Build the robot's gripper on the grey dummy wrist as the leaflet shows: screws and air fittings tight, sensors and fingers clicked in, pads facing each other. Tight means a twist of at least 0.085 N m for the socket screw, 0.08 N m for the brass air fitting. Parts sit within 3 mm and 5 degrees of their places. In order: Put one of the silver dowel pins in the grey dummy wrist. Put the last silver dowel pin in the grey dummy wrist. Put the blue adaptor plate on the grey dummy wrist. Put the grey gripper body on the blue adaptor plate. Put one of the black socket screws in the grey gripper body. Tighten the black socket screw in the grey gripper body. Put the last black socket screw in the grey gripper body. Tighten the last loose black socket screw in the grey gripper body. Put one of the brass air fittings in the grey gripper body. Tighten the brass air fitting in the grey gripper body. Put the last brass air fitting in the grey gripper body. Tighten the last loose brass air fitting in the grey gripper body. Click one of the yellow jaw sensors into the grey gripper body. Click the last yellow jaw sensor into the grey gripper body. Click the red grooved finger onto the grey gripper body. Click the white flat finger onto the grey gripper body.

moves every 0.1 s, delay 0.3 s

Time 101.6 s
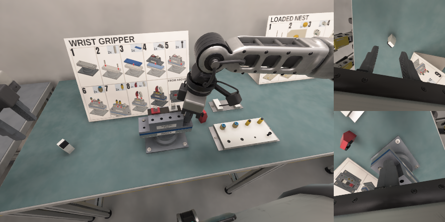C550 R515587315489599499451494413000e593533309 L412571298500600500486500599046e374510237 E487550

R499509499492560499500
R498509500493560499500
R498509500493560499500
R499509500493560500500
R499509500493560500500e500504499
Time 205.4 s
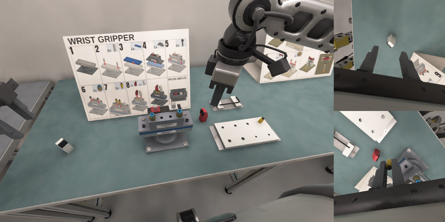C550 R527566316500600500466500406012e593526309 L412570298500600500486500599046e374509236 E487550

R451505491500478501500e454492514
R467513494500484501500
R484516498500490501500
R495512500
R499507500
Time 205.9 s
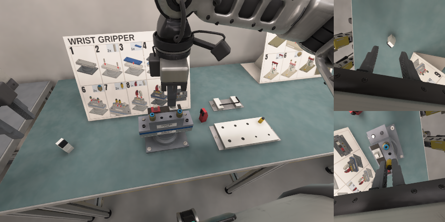C550 R498564311500600500510500400012e567521319 L412570298500600500486500599046e374509236 E487550

R500504500500500500500
hold
hold
hold
R500504499
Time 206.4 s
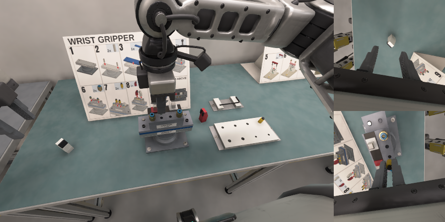C550 R495568311500600500516500401012e566523319 L412570298500600500486500599046e374509236 E487550

R500508498
R501509499
R501507500
R500506500
R500505500
hold
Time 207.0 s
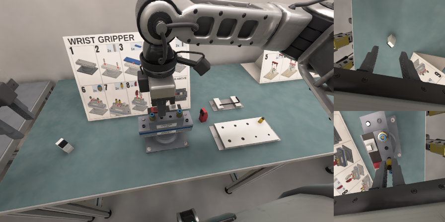C550 R495571311500600500516500401012e567525319 L412570298500600500486500599046e374509236 E487550

hold
R500500500
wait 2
R500502500
R500505500
R500506500
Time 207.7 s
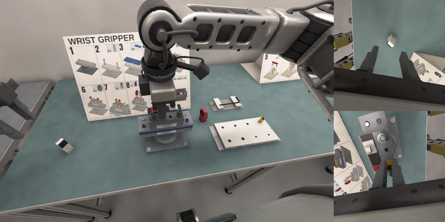C550 R495573310500600500516500401012e567525319 L412570298500600500486500599046e374509236 E487550

R501506500
hold
R501503500
hold
hold
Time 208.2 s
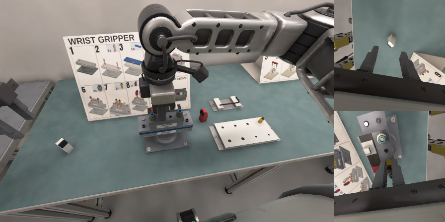C550 R495575311500600500516500401012e567526320 L412570298500600500486500599046e374509236 E487550

R501501500
R501499500
R501498500
hold
hold
R501499500
R501500500500500500514
R501500500500500500507
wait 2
R500498500
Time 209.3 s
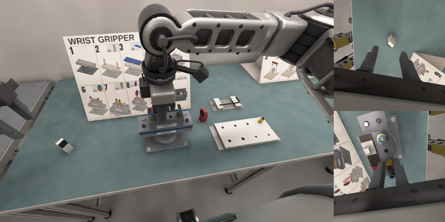C550 R495575310500600500516500401019e567526319 L412570298500600500486500599046e374509236 E487550

R500491500
R503484501
R518483503
R537487506
R551495509
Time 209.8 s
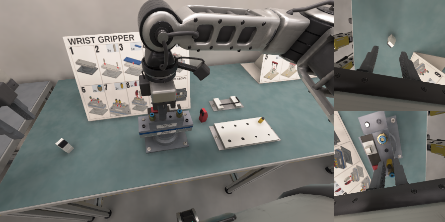C550 R497570311500600500516500401019e567525319 L412570297500600500486500599046e374509236 E487550

R556503510500500500511
R557508510
R557511510
R557512510500500499500e549504461
R557513510e543502459
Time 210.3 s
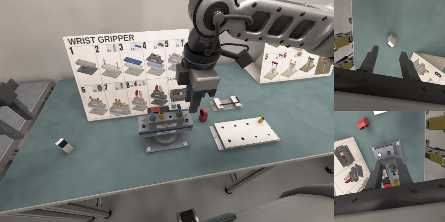C550 R522570315499600500516500401030e593526309 L412570297500600500486500599046e374509236 E487550

R557514511
R557516510
R556517510
R555518510
R555521510
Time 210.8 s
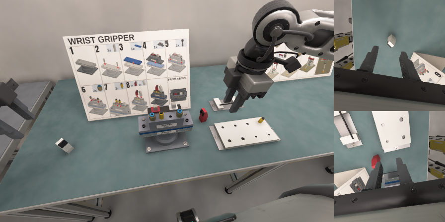C550 R552577321499600500516500401030e616528286 L412570298500600500486500599046e374509236 E487550

R553523510
R547524508
R538524507
R525520504
R513515502
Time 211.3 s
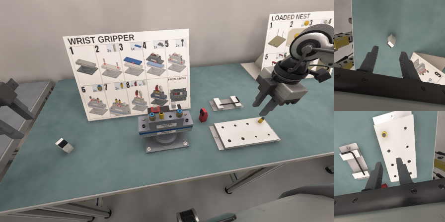C550 R581589326500600500516500401030e624528268 L412570298500600500486500599046e374509236 E487550

R505510501
R501506501
R500503500
hold
hold
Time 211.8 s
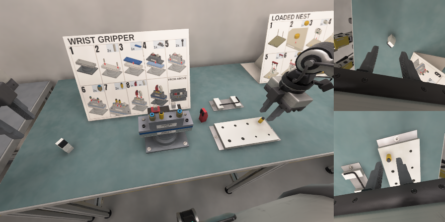C550 R588596327500600500516500401030e625528266 L412570298500600500486500599046e374509236 E487550

hold
R500510501
R500519501
R500518501
R500511500
R500505500
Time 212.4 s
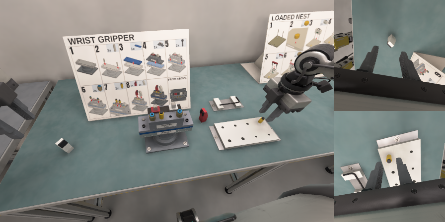C550 R588599327500600500516500401030e624529267 L412570298500600500486500599046e374509236 E487550

R500502500500500500470
hold
hold
hold
R500499500
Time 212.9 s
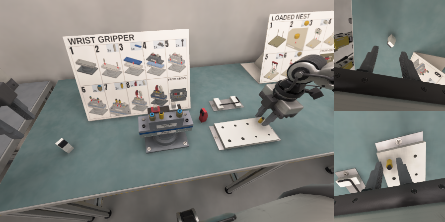C550 R588603327500600500516500401012e624529268 L412570298500600500486500599046e374509236 E487550

R500491500
R497481499
R485470497
R470464495
R459463493
R453464492
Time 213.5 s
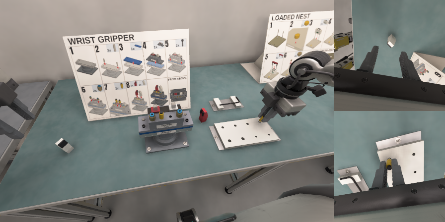C550 R587598327500600500516500401012e624528267 L412570298500600500486500599046e374509236 E487550

R451466491e489499531
R449468491e484496536
R448470491e480495540
R447472490e474494542 Le500500499
R447473490e469491542
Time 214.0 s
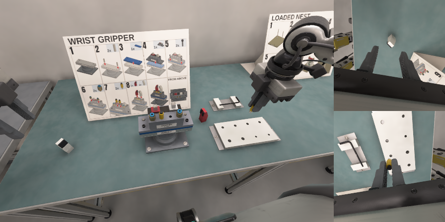C550 R563579323500600500516500401012e619528280 L412570298500600500486500599046e374509236 E487550

R446475490
R444478490
R443480490
R442486490
R443493490e447488528
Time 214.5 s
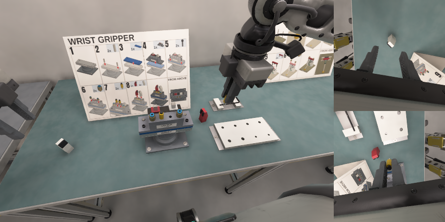C550 R532563317500600500516500401012e601523303 L412570297500600500486500599046e374509236 E487550

R450507490
R460518492
R477522496
R490518499
R498513500
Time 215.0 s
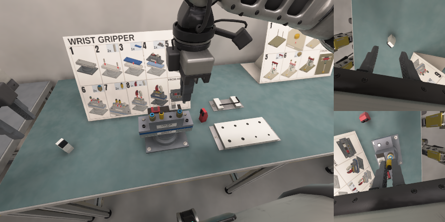C550 R506561312501600500516500401012e575520317 L412570298500600500486500599046e374509236 E487550

R500507500
R500503500
hold
hold
hold
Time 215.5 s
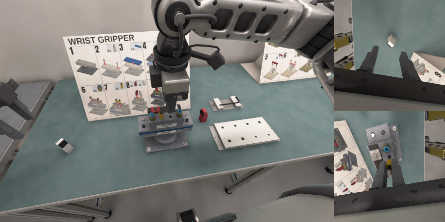C550 R502568312500600500516500401012e573523318 L412570298500600500486500599046e374509236 E487550

R501505500
R501509500
R501508500
R500506500
R500505500
R500505500
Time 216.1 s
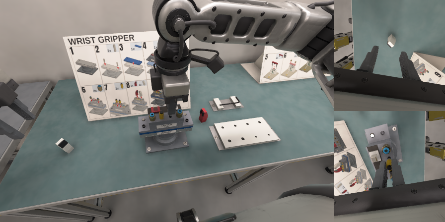C550 R502571312500600500516500401012e573524318 L412570297500600500486500599046e374509236 E487550

hold
R500501500
hold
hold
R500502500
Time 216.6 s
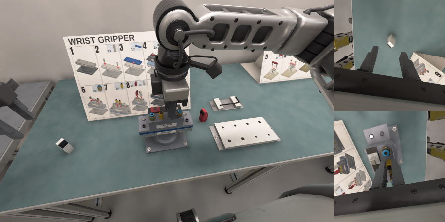C550 R502573311500600500516500401012e573525318 L412570298500600500486500599046e374509236 E487550

R500505500
R501506500
R501506500
hold
R501504500
hold
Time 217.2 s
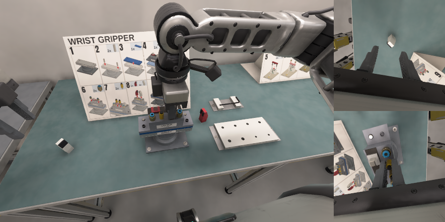C550 R502575312500600500516500401012e574526318 L412570298500600500486500599046e374509236 E487550

hold
R501501500
R501499500
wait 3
R501500500500501500514
R501500500500501500507
hold
hold
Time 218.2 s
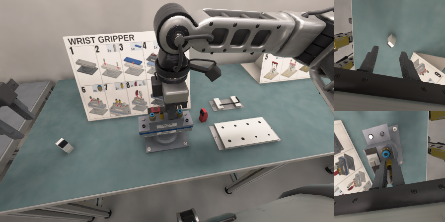C550 R502575312500600500515500401012e574526318 L412570298500600500486500599046e374509236 E487550

hold
hold
R500499500
R500492500
R501483501500503500500
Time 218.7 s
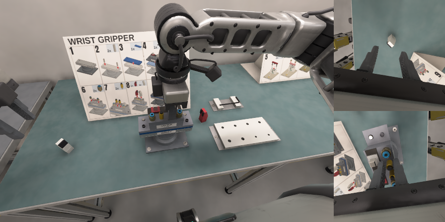C550 R502575312500600500515500401019e574526318 L412570298500600500486500599046e374509236 E487550

R508480505500520500500
R516482510500539500500
R522490515500550500500e523489491
R526498517500553500528e526494489
R527504517500554499500
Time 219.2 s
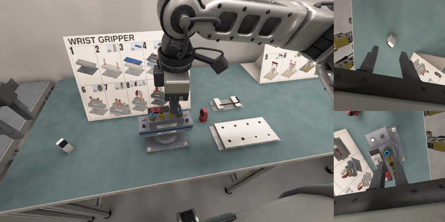C550 R505567314500600500486500401019e577523317 L412570298500600500486500599046e374509236 E487550

R527508517500554499500
R526511517500554500500
R526514516500553500500
R524516515500553500500
R523518515500554500500
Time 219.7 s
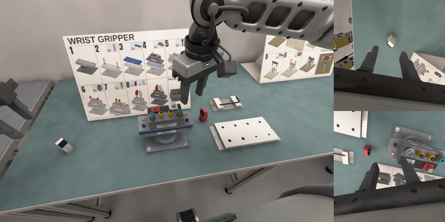C550 R519569323500600500409500458047e590522311 L412570298500600500486500599046e374509236 E487550

R521521514500554500500e514505490
R519524512500553499500
R515526510501553499500
R511528507501551500500
R507523504500540500500
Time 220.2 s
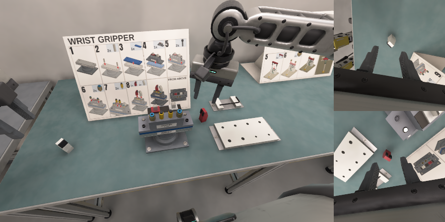C550 R531580331500600500416500554047e599527305 L412570298500600500486500599046e374509236 E487550

R504517502500527500500
R501511501500513500500
R500507500500504500500
hold
hold
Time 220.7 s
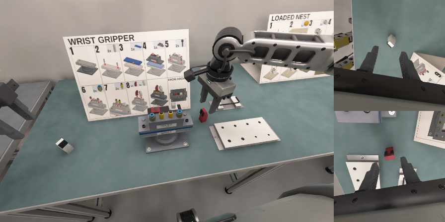C550 R535591333500600500464500593047e601531303 L412570297500600500486500599046e374509236 E487550

hold
R500507501500500500500
R500514501
R500518501
R499516501
R500513500500501500500
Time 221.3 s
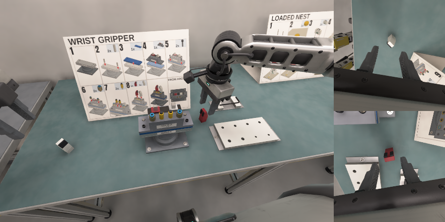C550 R535594333500600500464500593047e600533304 L412570298500600500486500599046e374509236 E487550

R500510500
R500506500
Re501498500
hold
R500500500
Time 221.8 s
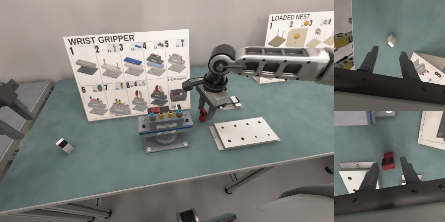C550 R535601333500600500465500594047e600535304 L412570298500600500486500599046e374509236 E487550

hold
hold
R500500500500500500460
R500500500500500500460
R500500500500500500460
R500500500500500500490
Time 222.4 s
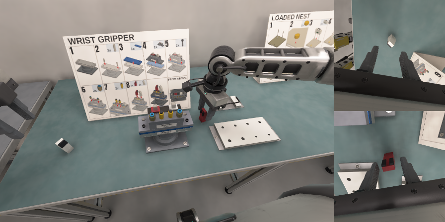C550 R535601333500600500465500594047e600534304 L412570298500600500486500599046e374509236 E487550

R499495500500495500490
R496485501500488500490
R489475502501474500500
R479468504500456500500
R472464505500445500500e479484516
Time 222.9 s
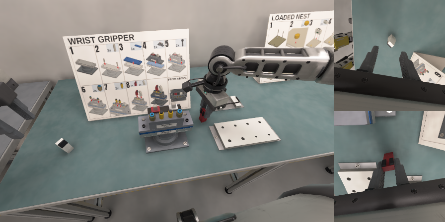C550 R534599333500600500460500592021e599533304 L412570297500600500486500599046e374509236 E487550

R468464504500442500500e475484517
R467466501500441500500e473485516 Le500500500
R467467498500441500500e473484514
R467467495500441500500e471486513
R467467491500441500500e472487511
